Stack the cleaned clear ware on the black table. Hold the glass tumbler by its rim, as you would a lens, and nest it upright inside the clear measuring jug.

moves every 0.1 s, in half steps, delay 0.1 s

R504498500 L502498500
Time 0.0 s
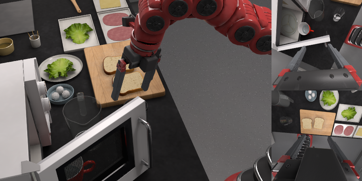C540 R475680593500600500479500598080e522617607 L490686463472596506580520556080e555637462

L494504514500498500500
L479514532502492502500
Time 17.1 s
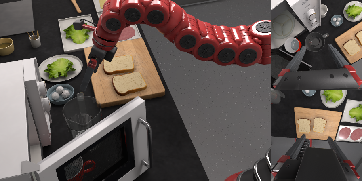C540 R475710593501600500479500598080e522648607 L457710508460591508528504596080e529669502

hold
hold
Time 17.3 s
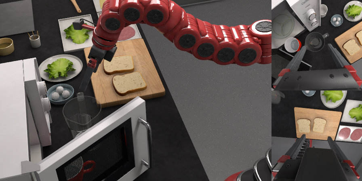C540 R475710593501600500479500598080e522648607 L457710508461592508528504596080e529669502

hold
hold
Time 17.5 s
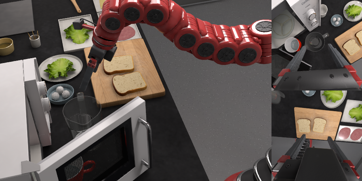C540 R475710593501600500479500598080e522648607 L458710508461592508528504596080e529669502

hold
hold
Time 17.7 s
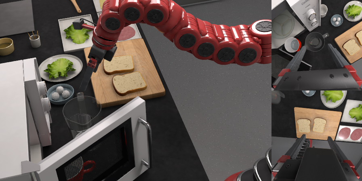C540 R475710593501600500479500598080e522648607 L458710508461592508528504596080e529669502

hold
hold
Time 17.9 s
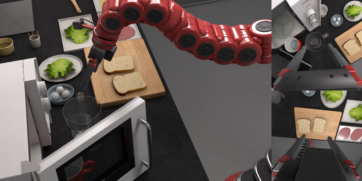C540 R475710593501600500479500598080e522648607 L457710508461592508528504596080e529669502

hold
hold
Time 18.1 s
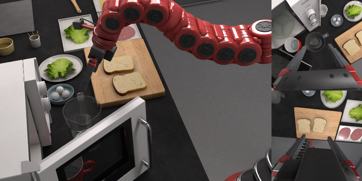C540 R475710593501600500479500598080e522648607 L457710508461592508528504596080e529669502

done
